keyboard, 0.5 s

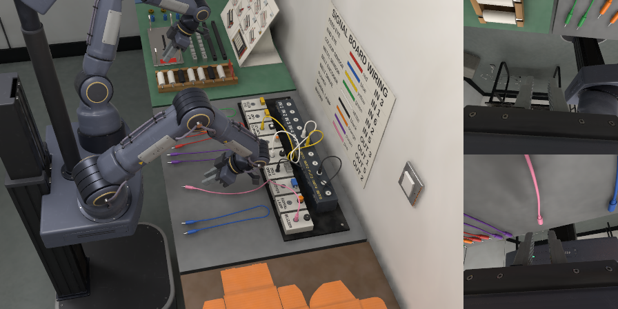R -45 1257 1053, -69 71 13, -18 0 -98, 22. L -211 1111 1515, -55 83 -12, 21 0 -98, 22. Base. Camera 1328, 2 73 68, 100 -3 0

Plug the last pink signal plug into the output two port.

R> a19 f9 w4
